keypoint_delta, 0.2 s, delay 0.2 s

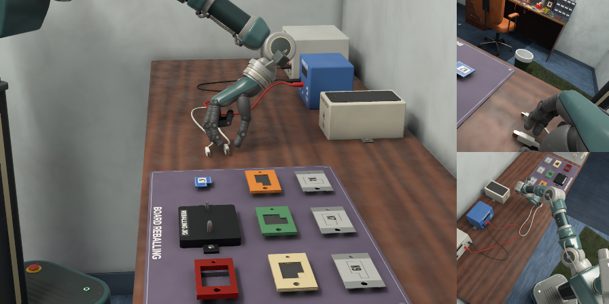R -2 511 1418, -3 95 -31, -98 -8 -16, 22, tips 15 28 124, 23 65 125, 6 65 125, -9 40 65, -21 39 59. Base. Camera 536, 0 35 94, 100 0 0

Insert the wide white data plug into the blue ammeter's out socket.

R496507500496499498504500500t501505499i500500500m501498500r500501500l500501500 B500500500
